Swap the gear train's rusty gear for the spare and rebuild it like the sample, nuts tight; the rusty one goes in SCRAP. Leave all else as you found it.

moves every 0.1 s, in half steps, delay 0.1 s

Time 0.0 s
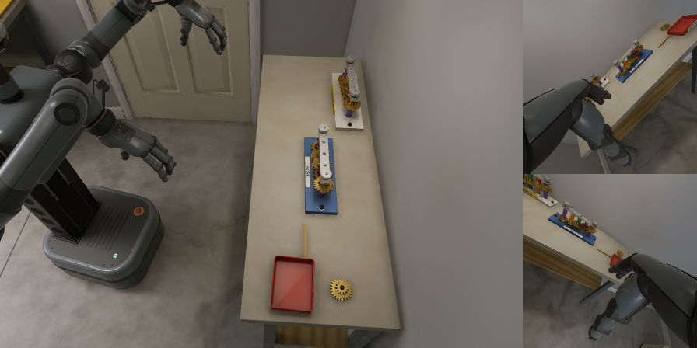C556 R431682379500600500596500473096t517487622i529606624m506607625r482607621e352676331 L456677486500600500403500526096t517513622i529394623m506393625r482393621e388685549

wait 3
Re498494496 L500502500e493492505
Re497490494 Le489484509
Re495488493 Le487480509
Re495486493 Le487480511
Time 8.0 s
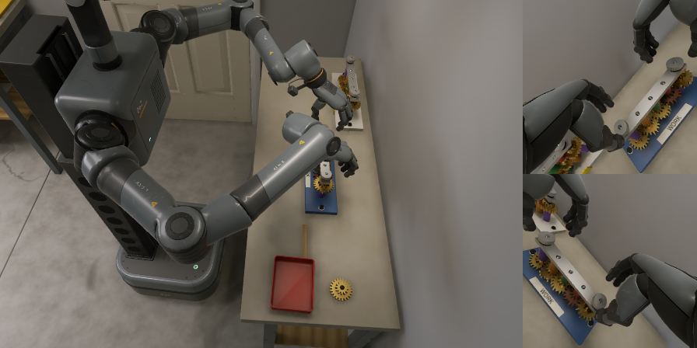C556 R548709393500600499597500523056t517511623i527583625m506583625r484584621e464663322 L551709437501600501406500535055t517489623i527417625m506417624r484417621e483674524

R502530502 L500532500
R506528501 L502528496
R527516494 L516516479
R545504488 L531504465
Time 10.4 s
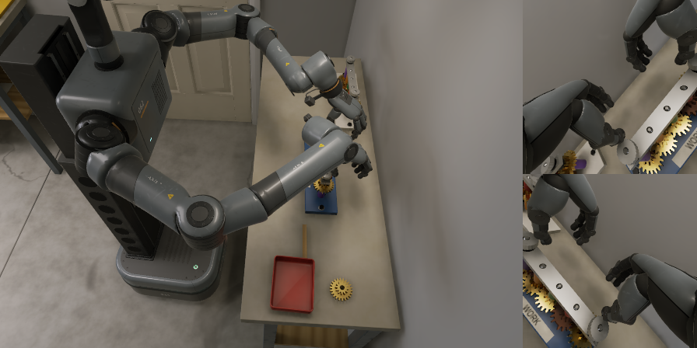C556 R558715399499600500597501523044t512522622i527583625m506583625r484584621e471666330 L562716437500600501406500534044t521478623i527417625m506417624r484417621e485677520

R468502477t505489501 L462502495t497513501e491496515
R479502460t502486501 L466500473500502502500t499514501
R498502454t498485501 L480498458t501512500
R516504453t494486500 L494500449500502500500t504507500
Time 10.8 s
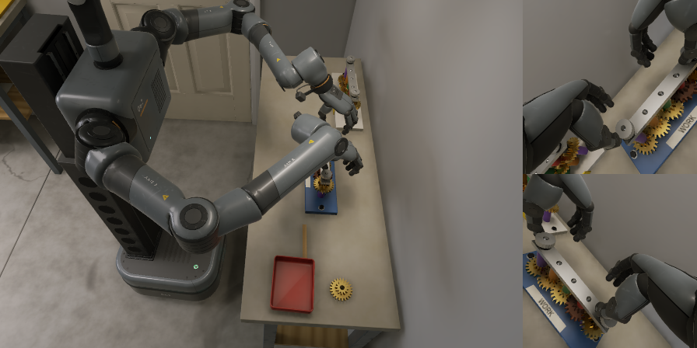C556 R552715397499600500597501524051t525515624i527583625m506583625r484584621e468666326 L556716438500600501406500534057t512491623i527417625m506417624r484417621e484677521

R533504465t492492500 L516500457t506501500
R541504486t489503500 L533500471t507495501
R537504513t491509500 L543500496t504490501
R525502536t495513500 L538504523t501490500
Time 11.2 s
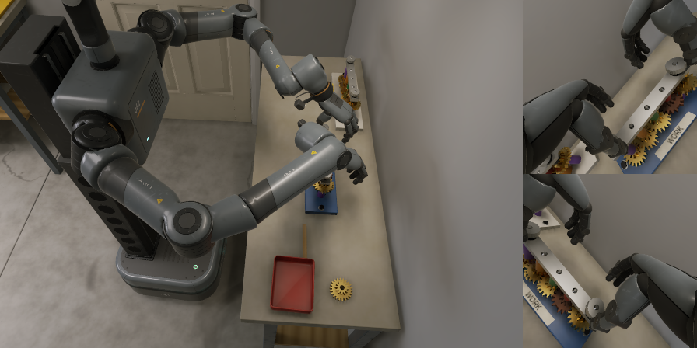C556 R557715391499600500597501522068t515498623i527583625m506583625r484584621e469667328 L558715429500600501406500535063t519497623i527417625m506417624r484417621e488678515

R500498548t500513500 L516500544t498492500
R478496546t506512501 L496498550500498500500t495495500
R465498533t510506501 L478500542t493502500
R459500514500500500500t510497502 L465502527t493509500
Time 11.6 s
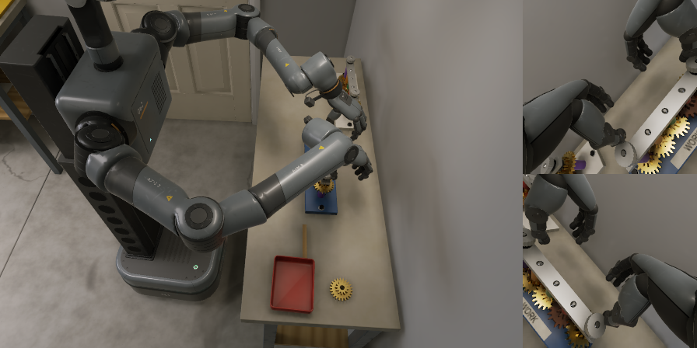C556 R558715397499600500597501523045t508521622i527583625m506583625r484584621e471666330 L562715436500600501406500534045t521478623i527417625m506417624r484417621e485677520

R463502485t509490502 L460502502t495513500
R473502463t506488501 L464498479t498512500
R476502458500502500500t502487500 L468498475500502500500t499508500
R475504466500502500500t498488500 L473502488
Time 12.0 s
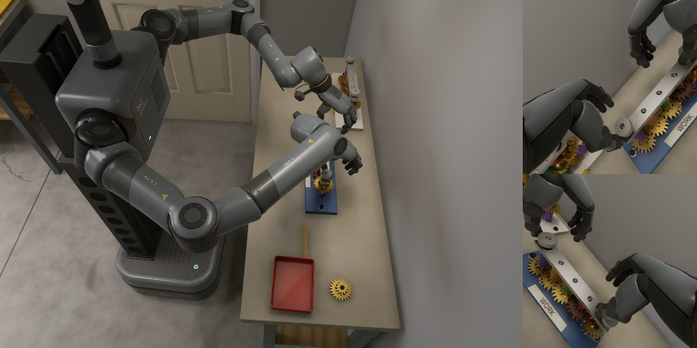C556 R552715398499600500597501524048t522518624i527583625m506583625r484584621e468666326 L555716439500600501406500533056t514490623i527417625m506417624r484417621e483678522

R484502480t495492500 L484502501t502500500
R492500499t496499500 L493500505500500500500t502497500
R497500508t497503500 L499498506t502496500
R501500506t498504500 L499500506
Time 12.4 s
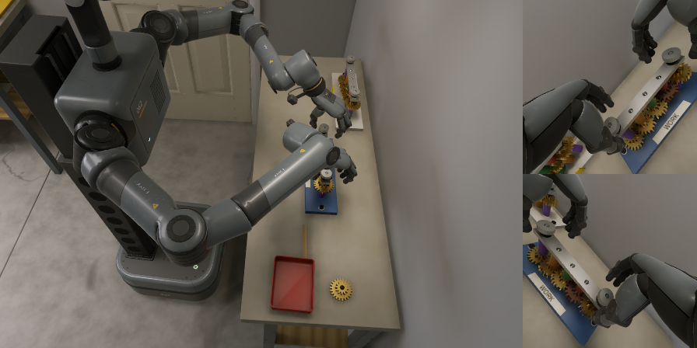C556 R548715393500600500597501523060t519507624i527583625m506583625r484584621e464665322 L551716437500600501406500535058t516492623i527417625m506417624r484417621e482678523

Rt499503500 L500500502
R504500498 L502500496
R523498492 L516496479e516494479
R545496488 L531496467
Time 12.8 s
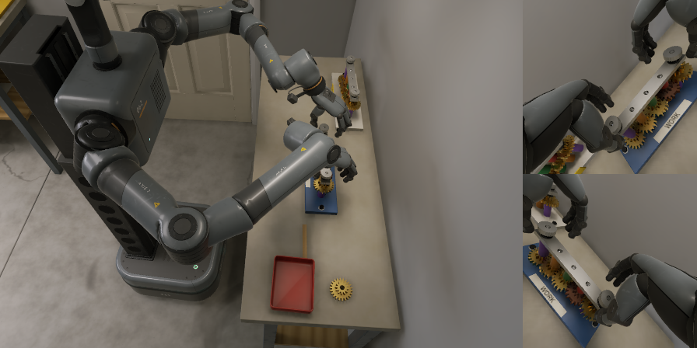C556 R549715393499600499597501523056t517510624i527583625m506583625r484584621e465665323 L552716436500600501406500534056t516490623i527417625m506417624r484417621e484677522

R549498494 L537498467
R544500504t500507500 L540500479t501493501
R534500521t502512501 L542500504t499489500
R519500538t504513501 L536502525t497488500
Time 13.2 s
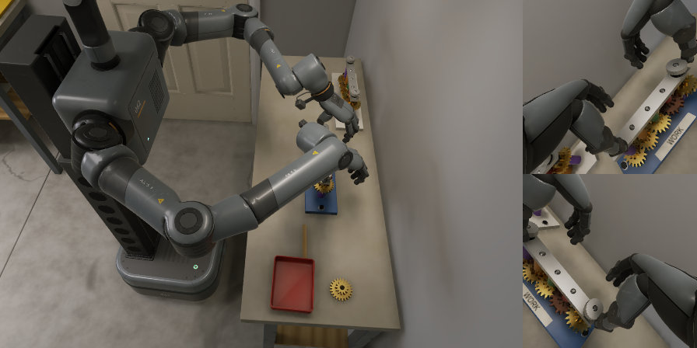C556 R557715391499600500597501523063t513503623i527583625m506583624r484584621e469666328 L558715430500600501406500535062t520495624i527417625m506417624r484417621e488677515

R498500546t506512501 L518502542t495491500
R478500544t508507500 L500502548t494496500
R463500527t508500500 L479502538t495502500
R460500500t506495500 L466500519t496506500
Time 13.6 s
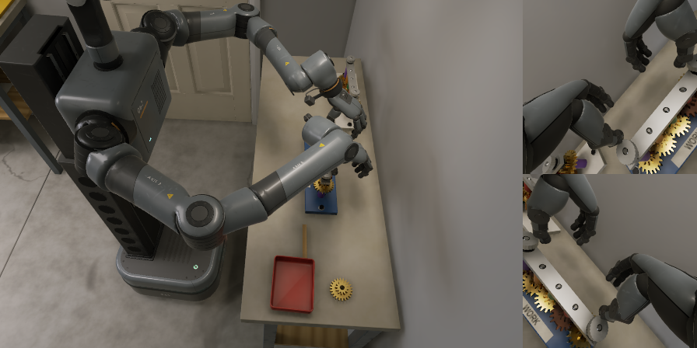C556 R557715399499600500597501524047t517519623i527583625m506583625r484584621e471665330 L562715438500600501406500534047t517481623i527417625m506417624r484417621e485677520

R472498473t500494500 L467498491t498507500
R487500461t498494500 L474500474t500506500
R506502460t494493500 L487502463t503505500
R522502460t491495500 L500500458t507502501
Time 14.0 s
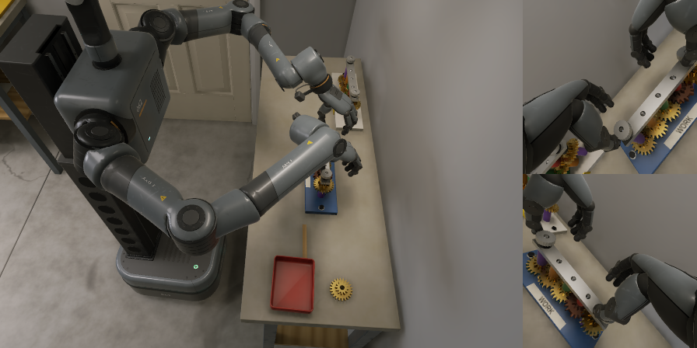C556 R552714396499600500597501523055t525511623i527583625m506583624r484584621e467665326 L555715438500600501406500534057t509491623i527417625m506417624r484417621e484678521

R535502469t490500500 L516500459t509498501
R541504486500500500500t490508500 L533502469t510492501
R539504509t491514500 L543502494t507486501
R527504537t496515500 L540504522t502486500e502490502
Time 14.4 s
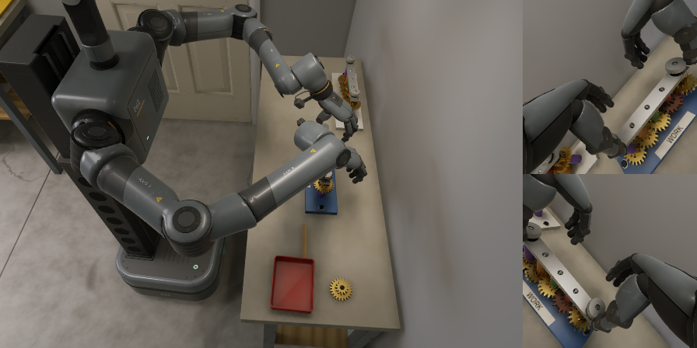C556 R557714390499600500598501522064t513502623i527583625m506583625r484584621e469666328 L558715429500600501406500535062t519495623i527417625m506417624r484417621e488678515

R502500548t500511500 L518502544t500492500e490490521
R478494544500498498500t504507500 L496496548t498496500e483494531
R463496527t507501501 L477496536500498498500t496502500e479496534
R459500504500500500500t507493501 L464500519t496507500
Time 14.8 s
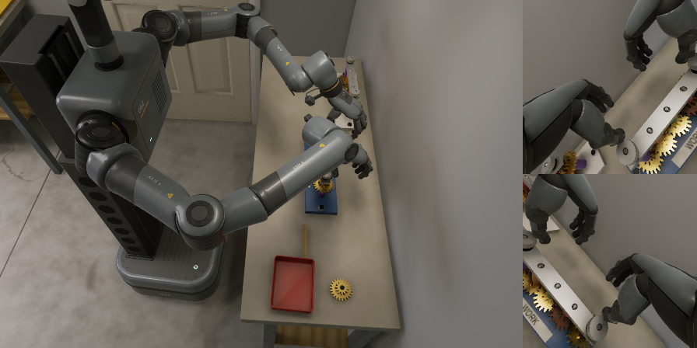C556 R558715398499600500597501524043t510523622i527583625m506583624r484584621e471665330 L562715437500600501406500534045t521478623i527417625m506417624r484417621e485676520

R468502481t506487502 L462502497t497512500
R479504460t504484501 L466502473500502500500t499513501
R498504452500502500500t499482501 L482500456t501511500
R518504455t496485500 L496500449t504507501
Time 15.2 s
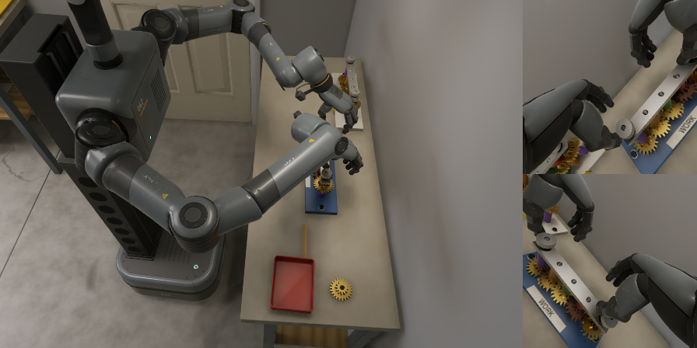C556 R552714397499600499597501524053t523513624i527583625m506583625r484584621e467665325 L556715438501600501406501534057t512490623i527417625m506417624r484417621e484677521

R535504471t493495500 L518500457t507500501
R538504497t495503500 L534502475500500500500t507493501
R532502523t497506500 L540502504t504489501
R516502542t500507500 L532502527t500489500
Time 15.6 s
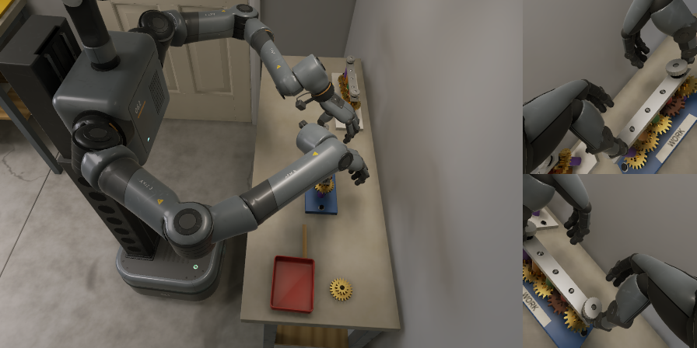C556 R558715391499600500597501523064t514502623i527583625m506583624r484584621e469666328 L559715429500600501406500535063t520497624i527417625m506417624r484417621e488677515

R494500548t503507501 L514498541t497491500
R476500544t507505501 L498500548t494494499
R463502529500500500500t509498501 L480502540500500500500t492501500
R459502504t507491501 L466504525t492508500
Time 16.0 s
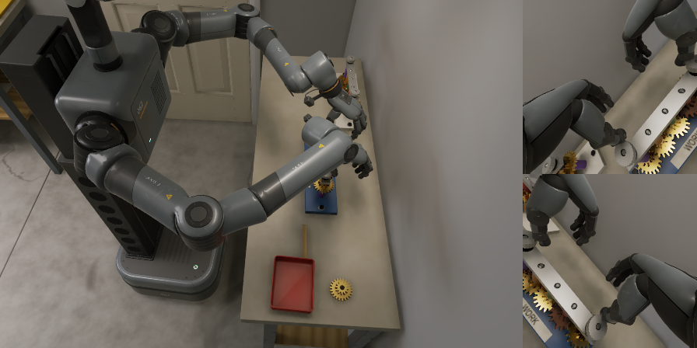C556 R558714398499600500597501524047t515519623i527583625m506583624r484584621e471665330 L562715437501600501406500534044t521478623i527417625m506417624r484417621e485677520

R468500477t503491500 L462502497t495512500
R479500460t501494500 L468500475t497509500
R481502464t499497500 L472500479
R478502478t497500500 L472502496t502501500
